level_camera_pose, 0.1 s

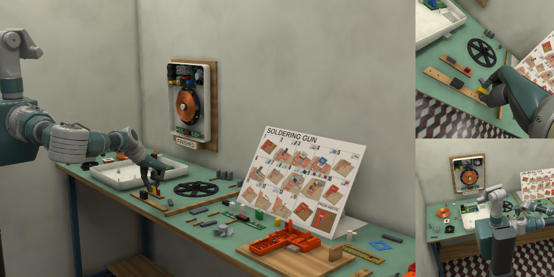R -203 538 1588, 1 100 0, 79 -1 62, 1, tips 15 36 124, 16 57 125, 7 45 63, -10 41 57, -22 41 51. Base. Camera 605, 0 22 98, 100 1 0
R449634647501600500579499562001t500500500i500500500m500500500r500500500l500500500 B500500500

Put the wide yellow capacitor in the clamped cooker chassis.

R448626655501600500579499562000t501513496i502488496r500502499l501499500
